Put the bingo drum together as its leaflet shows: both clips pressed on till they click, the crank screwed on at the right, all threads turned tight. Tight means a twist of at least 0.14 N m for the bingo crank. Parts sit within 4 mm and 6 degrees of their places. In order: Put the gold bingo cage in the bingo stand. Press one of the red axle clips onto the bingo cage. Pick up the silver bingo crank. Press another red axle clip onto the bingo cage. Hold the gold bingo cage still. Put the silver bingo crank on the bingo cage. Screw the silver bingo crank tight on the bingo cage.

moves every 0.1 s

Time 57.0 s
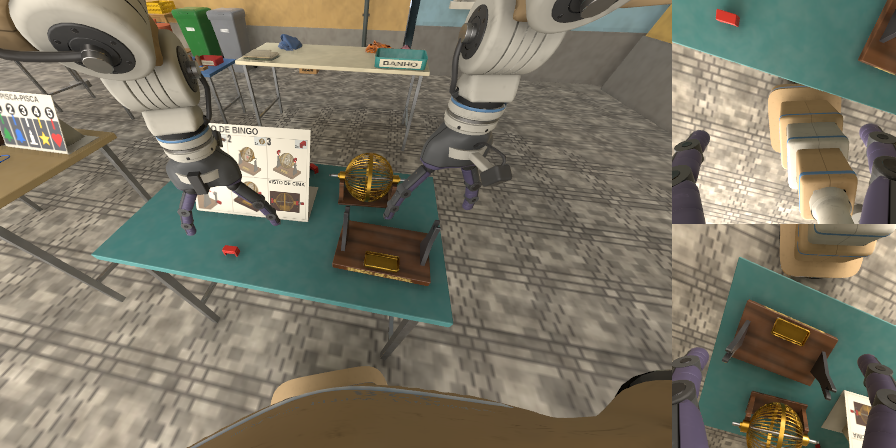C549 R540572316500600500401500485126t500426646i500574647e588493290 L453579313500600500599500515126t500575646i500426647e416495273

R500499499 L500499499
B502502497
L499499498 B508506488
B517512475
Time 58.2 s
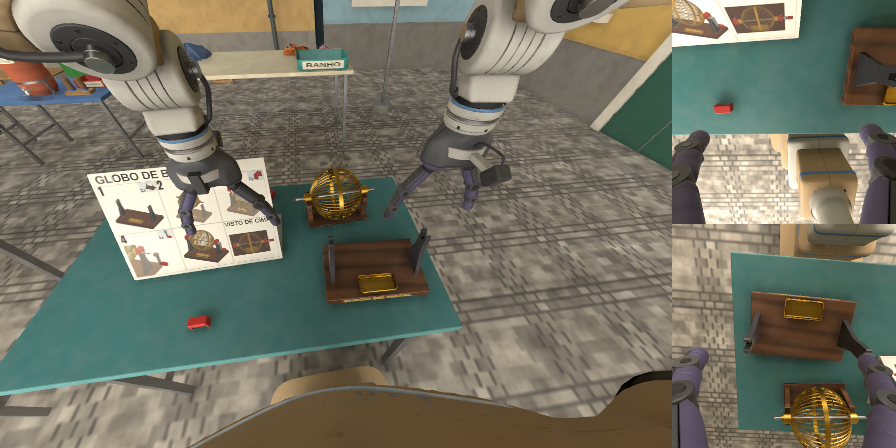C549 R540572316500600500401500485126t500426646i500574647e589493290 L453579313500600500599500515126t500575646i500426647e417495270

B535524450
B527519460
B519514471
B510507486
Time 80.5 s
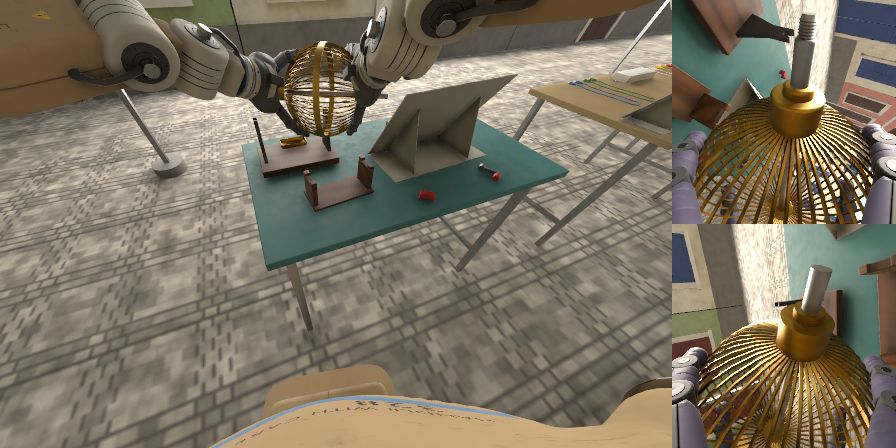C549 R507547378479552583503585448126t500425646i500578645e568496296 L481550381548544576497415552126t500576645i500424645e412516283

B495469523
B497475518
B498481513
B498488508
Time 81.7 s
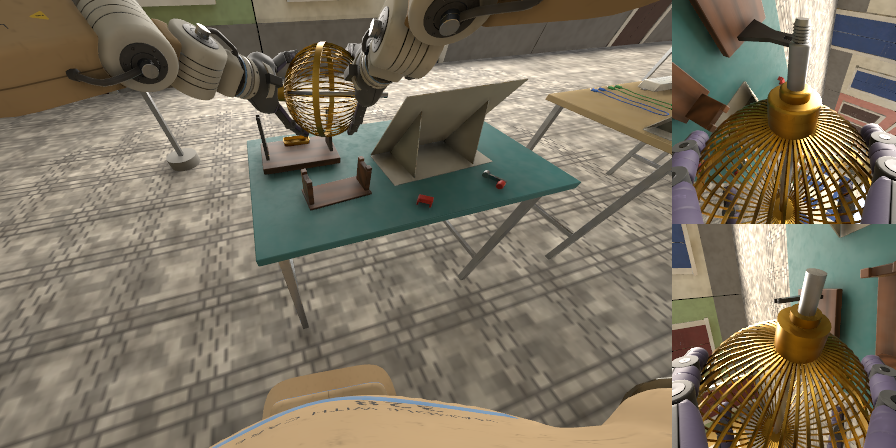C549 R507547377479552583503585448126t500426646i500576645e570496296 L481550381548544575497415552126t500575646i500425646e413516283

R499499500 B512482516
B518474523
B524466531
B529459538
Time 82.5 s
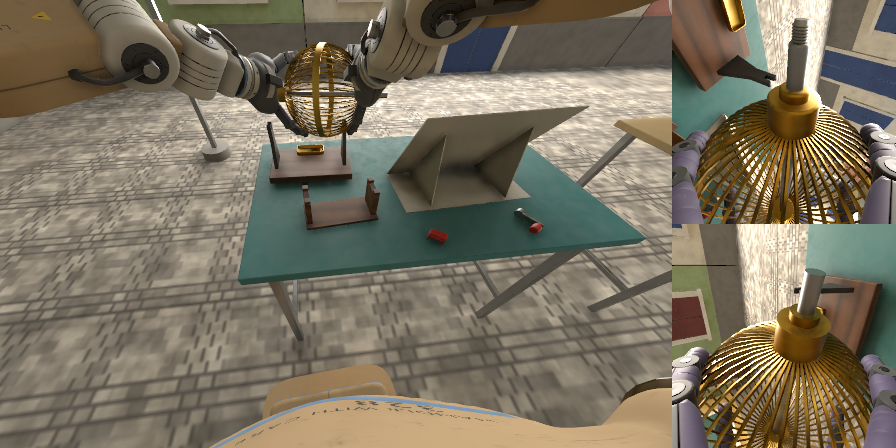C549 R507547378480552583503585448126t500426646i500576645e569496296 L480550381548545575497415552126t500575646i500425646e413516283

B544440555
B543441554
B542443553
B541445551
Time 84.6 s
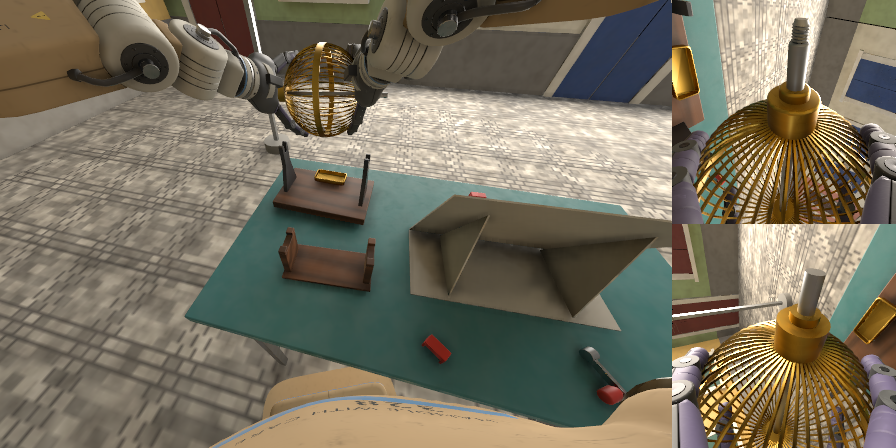C549 R507547378480552583503585448126t500426646i500576645e569496296 L480551381548545575497415552126t500575646i500425646e413516283

R494517500499502501500 L504516500500503500500
R492523500499503501500 L504521501499503500500
R492530501499503501500 L504528502499504500500
R492534502499504501500 L504533503499505500500
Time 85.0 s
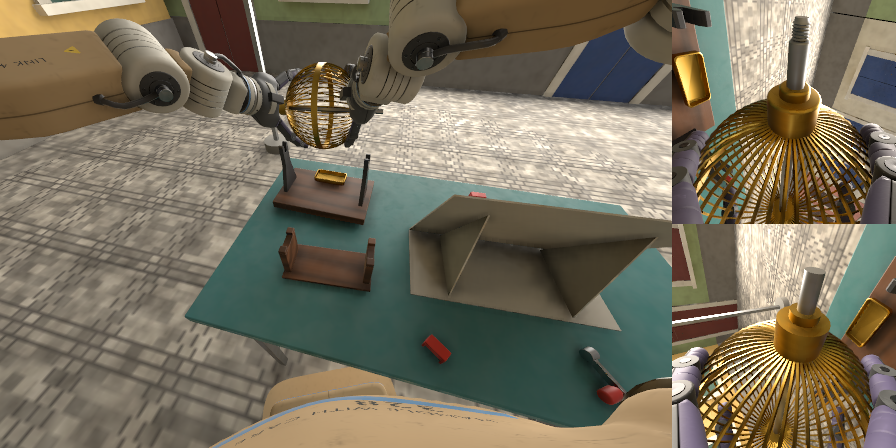C549 R506557378483553583501585447126t500426646i500576645e566501299 L480560383550546573499416554126t500575646i500425646e413521285

R492536502499504501500 L504535503499505500500
R492535501499504501500 L504534502499505500500
R494530499500504501500 L505528500500505500500
R495524498500503501500e484515505 L506523498500504500500
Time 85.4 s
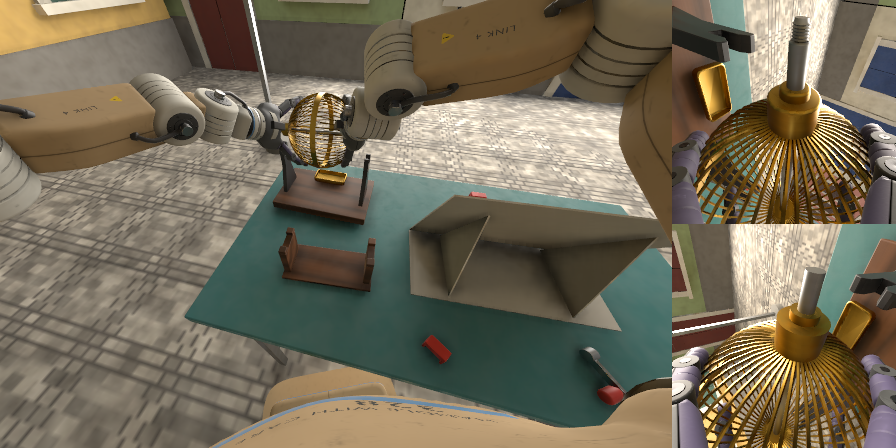C549 R505572379487554583497584445126t500426646i500576645e560509303 L479574385554548569503416555126t500575645i500425646e414531287

R495517498500502501500 L507516497500503500500
R496510498 L507509497
R496504498 L507504497
hold
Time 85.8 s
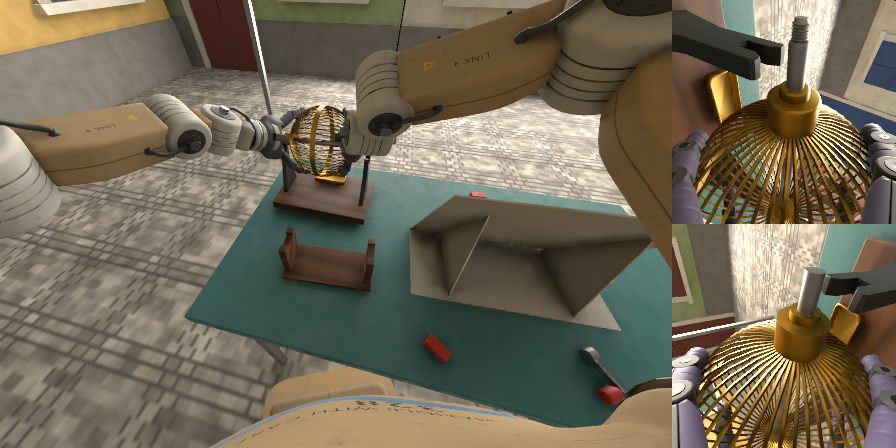C549 R505577379488554583496584445126t500426646i500576645e558511304 L479580385555548568504416555126t500575645i500425646e414534287

R496499499
hold
hold
R496501500 L507500497
R497504500500501500500 L508503497500501499500
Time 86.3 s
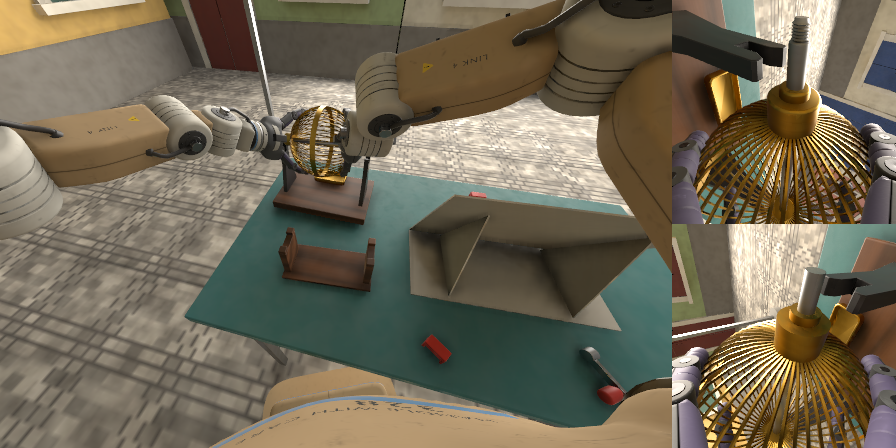C549 R505578379488554583496584445126t500426646i500576645e558512304 L479581386555548568504416555126t500575645i500425646e415535287

R497506500 L508506497
R496506499500500500500 L508506497
R496505499 L507505496500501499500
R496505499 L507504496
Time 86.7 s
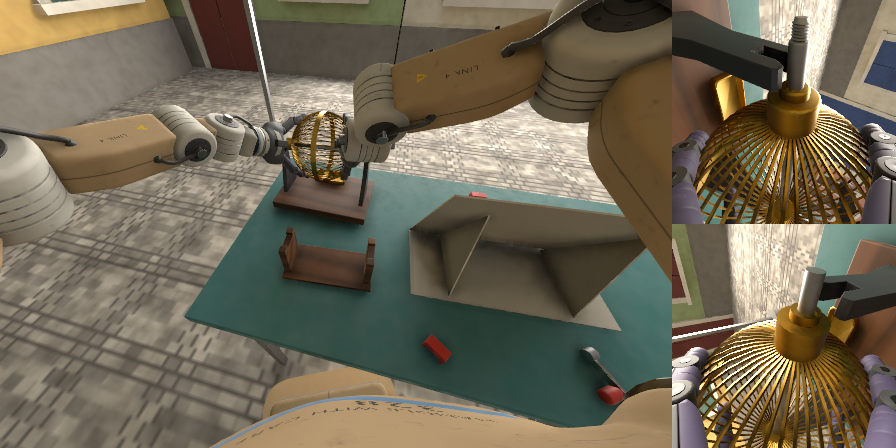C549 R505581380489554583496584445126t500426646i500576645e557514305 L479584386556548568504417555126t500575645i500425646e415537288

R495504499 L506503496
R494504499 L505503497
R494504499 L505503496500501500500
R495505499500500502500 L506503496500501501500
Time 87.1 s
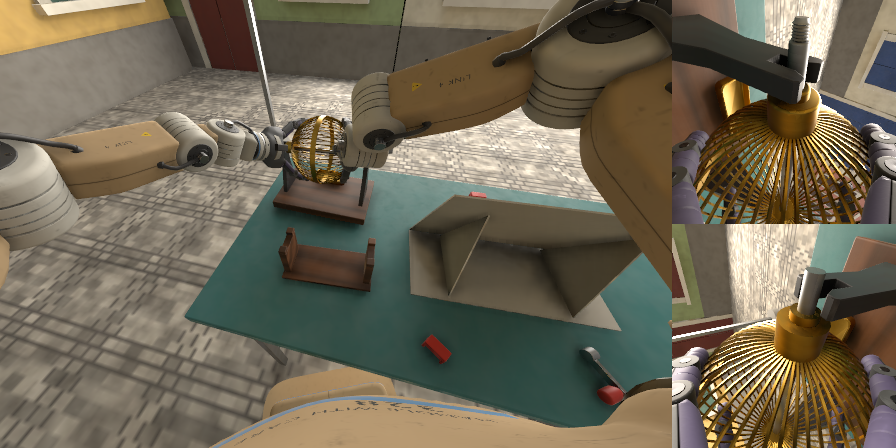C549 R505584380489554583496584445126t500426646i500576645e556516305 L479587386556548568504417555126t500575645i500425646e416539288

R496506499501500503500 L507503496501501502500
R497507498501500503500 L508503496501501502500
R497505499501500503500 L508502496501501502500
R497503499 L508501496
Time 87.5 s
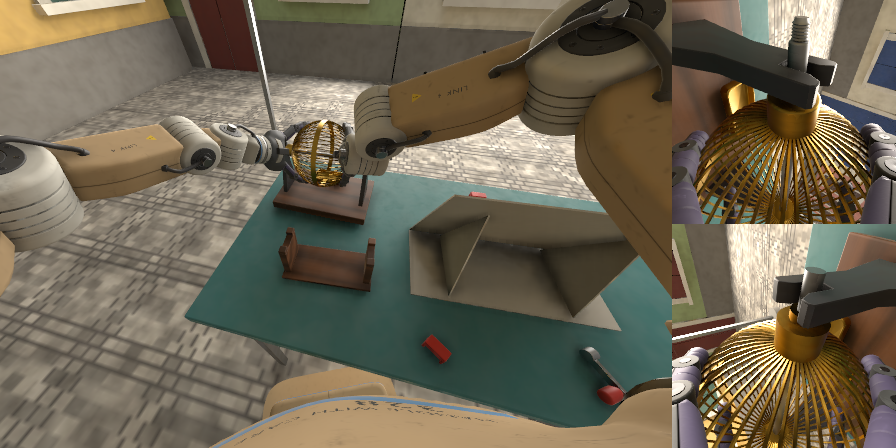C549 R505587380488553584494584446126t500426646i500576645e557518306 L479589386554549568507416554126t500575645i500425646e416540288

hold
R496499499500500501500 L507498496500501500500
hold
hold
R499499499t500503501i500494502 L505499497t500497501i500505502
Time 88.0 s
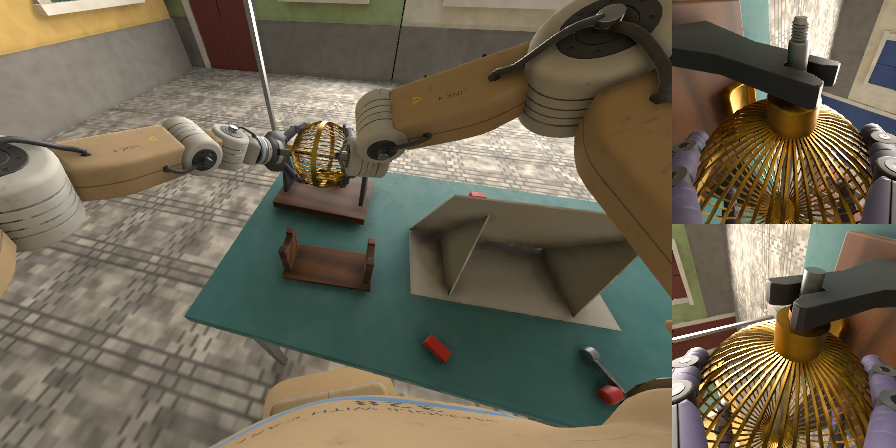C549 R505587380487553584493584446126t500426646i500576645e558518306 L479589386554549568507416554126t500575645i500425646e417540288

R502500499t500501500i500500501 L502500499t500501500i500500501
R507500500t500500501i500501500 L498501501i500499500
R510501500t500501500i500499500 L494501503
R509500500i500499500 L494501502
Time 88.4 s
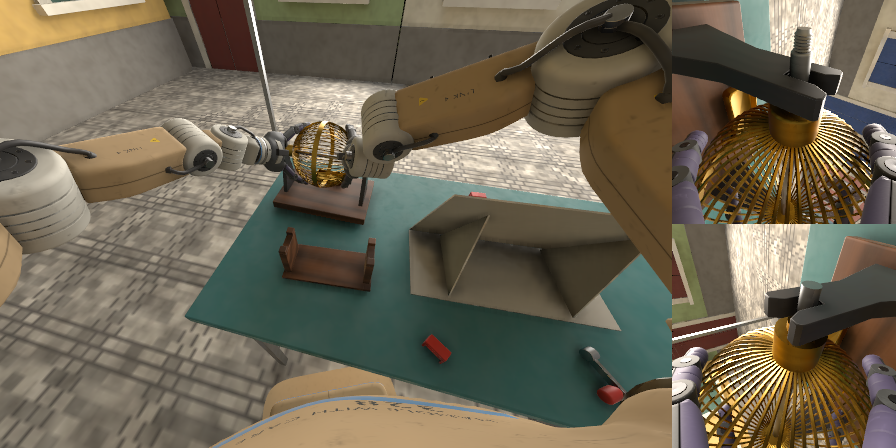C549 R507588380487553584493584446126t500425646i500577646e560518307 L478590387555549568508416554126t500577645i500424646e417541288

Ri500499501 Lt500499500
Ri500499501 Li500501500
Ri500498501 Lt500499501i500501501
hold
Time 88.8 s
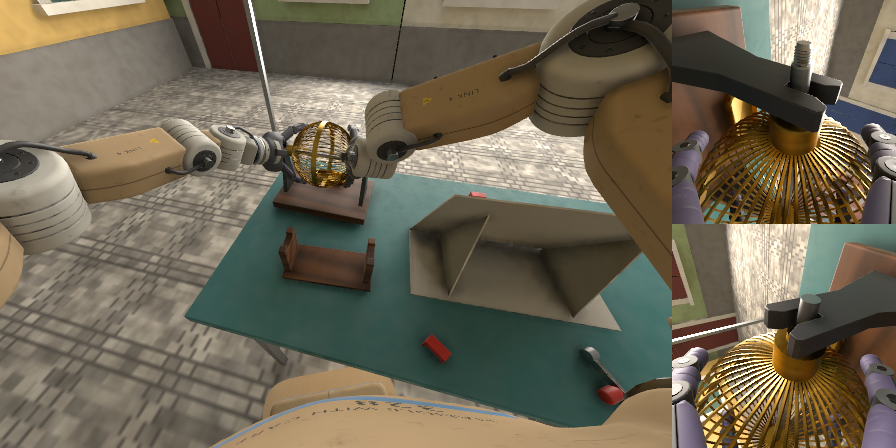C549 R508588380487553584493584446126t500426646i500575646e561518307 L477590387555549568508416554126t500576645i500425646e417541288

hold
R501499499 Lt500499500
Li500501500
hold
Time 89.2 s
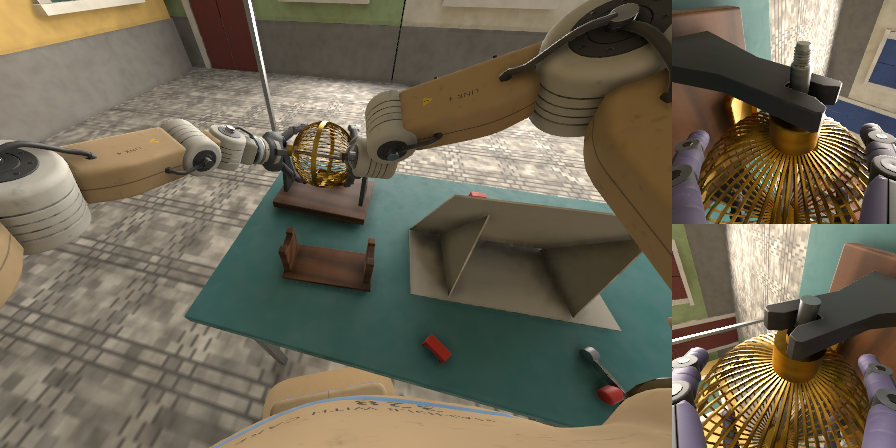C549 R508588380487553584493584446126t500426646i500574647e561518307 L477590387555549568508416554126t500575646i500426647e417541288

hold
L500498498
hold
hold
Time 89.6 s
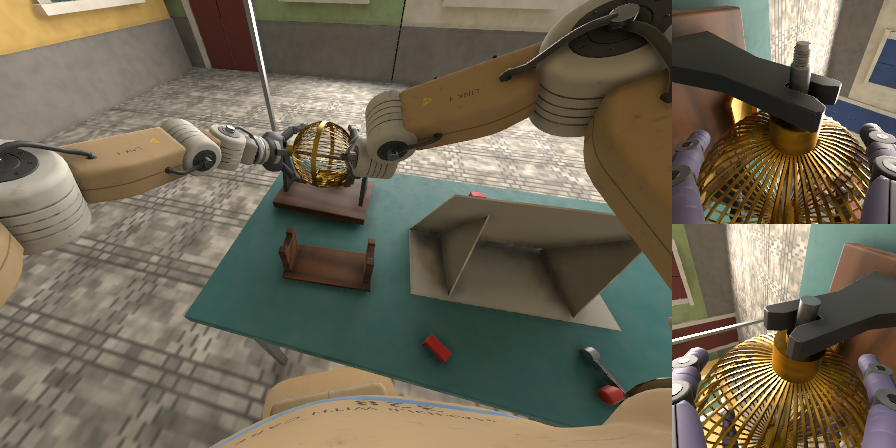C549 R508588380487553584493584446126t500426646i500574647e561518307 L477590387555549568508416554126t500574646i500426647e417541288

hold
R503495493 L496495494
R506491486t500505501i500494500 L491492490t500495500i500506500
R510485478499501502500t500513501i500488500 L483488485500500501500t500488500i500512500
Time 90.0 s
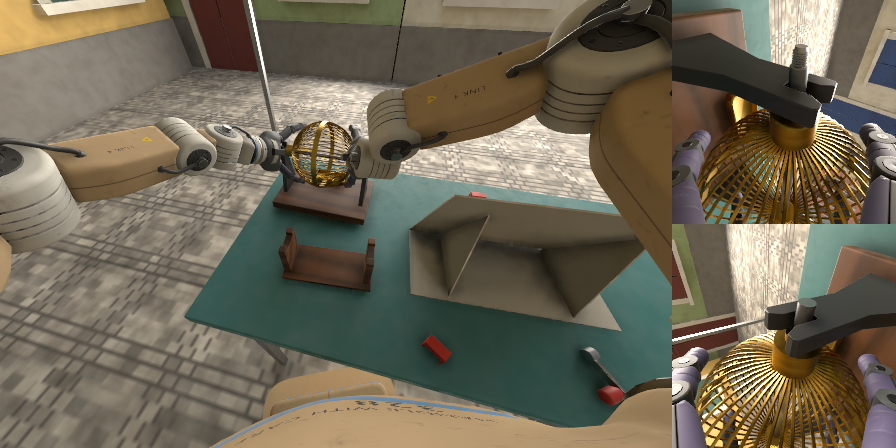C549 R509587378487553584493584446126t500427646i500573647e562517306 L475589386555549568508416554126t500573646i500428647e414540287

R514482473497504505500t500512500i500489500e514484495 L477486480499501502500t500488500i500512500
R524485472492509511500t500509499i500490499e522484494 L472485472497502505500t500490500i500511500
R534491476488514516500t500506499i500489499 L471487463495503509500t500493500i500511500e468471484
R546502486486518519500t500505500i500489500 L476496454494504510500t500495500i500511500e469472481
